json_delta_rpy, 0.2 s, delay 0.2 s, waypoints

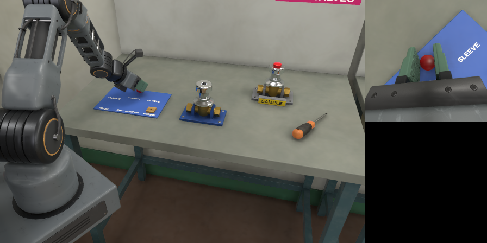R 560 251 864, 73 -10 -67, -15 -99 -1, 25. Base. Camera -95 -588 1430, 59 57 -57, 68 -73 -2

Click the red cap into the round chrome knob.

{"arm": {"position": {"x": 0.2, "y": -13.4, "z": 12.2}, "rotation": {"roll": -0.2, "pitch": 0.0, "yaw": -0.3}, "grip": 0.00}, "base": {"forward": 0.1, "left": 0.0, "turn_left": 0.0}}
